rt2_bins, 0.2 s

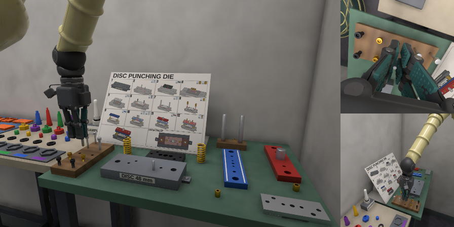R 624 -85 894, 0 1 -100, 98 -21 0, 7. Base. Camera 21 -429 1114, 97 8 -24, 8 -100 0

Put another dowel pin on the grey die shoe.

0 120 97 127 128 128 128 255 128 128 128
